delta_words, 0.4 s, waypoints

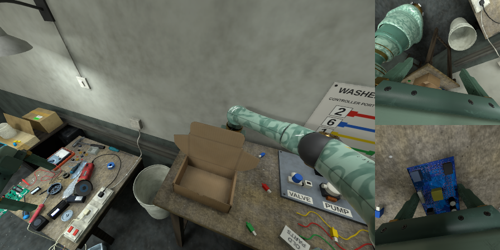R 202 594 483, -1 100 0, -93 -1 36, 89. L -409 409 200, 41 91 10, -24 0 97, 110. Base. Head -13 42. Camera 614, 0 67 74, 100 0 0

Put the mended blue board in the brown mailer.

R right 32 up 75 near 11 tipaway 0 close 10 L up 1 B500500500 E501500
